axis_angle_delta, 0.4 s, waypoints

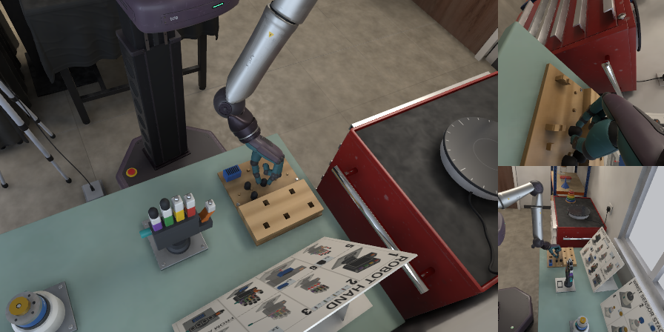R 500 34 27, 42 -32 -85, 60 80 0, 5, tips 15 31 124, 16 59 126, 7 44 73, -10 40 65, -21 39 59. Base. Camera 816 -347 839, -39 38 -84, 57 81 11

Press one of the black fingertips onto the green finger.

position: 0.0 -0.5 2.0; gripper: 0.0; thumb: 0.2 1.6 -0.6; index: 0.3 -1.6 -0.6; middle: 0.0 0.0 -0.4; ring: 0.0 0.0 -0.4; little: 0.1 0.1 -0.4
base: 0.0 0.0 0.0
